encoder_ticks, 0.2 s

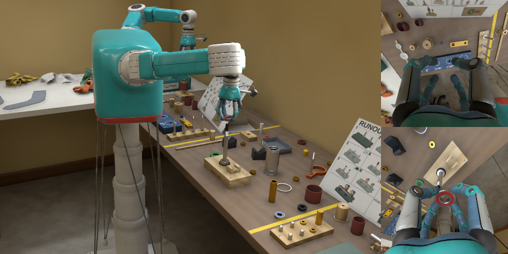R joints 89 72 -86 127 -83 76 60, 361 -248 250, 0 0 -100, -98 -19 0, 32, tips 0 -22 122, 24 0 122, 0 24 122, -22 0 122. L joints 70 97 -58 122 -74 90 0, 351 396 324, 0 0 -100, 73 -68 0, 40, tips 0 27 123, 27 0 123, 0 -26 123, -27 0 123. Torso joints 541. Base. Camera -116 -1561 771, 23 90 -38, 97 -23 3
3066,2872,1069,3495,1102,2917,2736,32,0,-22,122,24,0,122,0,24,122,-22,0,122,2845,3154,1386,3438,1206,3072,2047,40,0,27,123,27,0,123,0,-26,123,-27,0,123,541,0,0,2048

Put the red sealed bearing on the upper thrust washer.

3066,2839,1070,3493,1094,2916,2751,18,0,-7,115,4,0,113,0,3,112,-2,0,112,2846,3154,1386,3438,1207,3072,2047,40,0,27,123,26,0,123,0,-26,123,-28,0,123,541,0,0,2048
